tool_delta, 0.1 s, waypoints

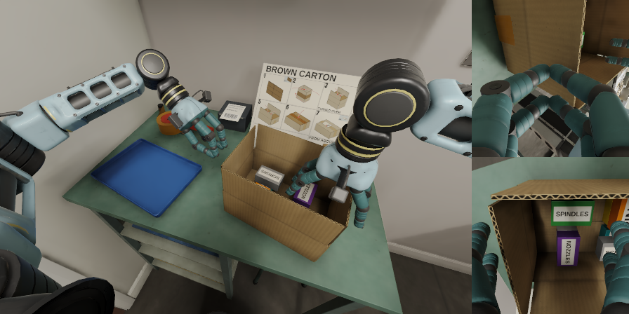R 178 333 210, 0 100 0, -85 0 53, 112, tips 18 -66 131, 19 66 131, -19 66 131, -19 -66 131. L -47 325 350, 61 69 -38, 59 -72 -36, 0, tips 19 6 132, 19 -7 132, -19 -8 132, -19 6 132. Base. Head 18 46. Camera 513, 0 72 70, 100 0 0

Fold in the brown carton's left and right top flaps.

R499513503500500499500t500500500i500500500m500500500r500500500 L500508522501500500500t500496498i500506497m500503498r500495498 B500500500 E502500
